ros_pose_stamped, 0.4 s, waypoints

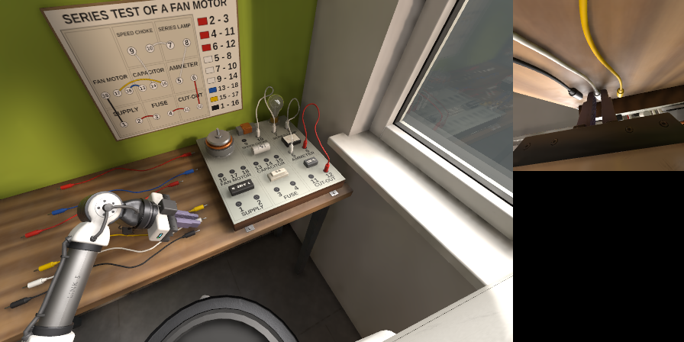R 607 15 16, 5 -71 -70, 100 7 0, 11. Base. Camera 243 -28 568, 63 -24 -74, -35 -94 0
pose: {position: {x: 0.6069, y: 0.0155, z: 0.0155}, orientation: {x: 0.630, y: 0.674, z: -0.263, w: 0.281}}
gripper: {position: 0.0107}
base: {forward: 0.0000, left: 0.0000, turn_left: 0.000}

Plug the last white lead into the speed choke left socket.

pose: {position: {x: 0.6114, y: 0.0126, z: 0.0338}, orientation: {x: 0.632, y: 0.674, z: -0.260, w: 0.281}}
gripper: {position: 0.0000}
base: {forward: -0.0002, left: -0.0001, turn_left: 0.000}
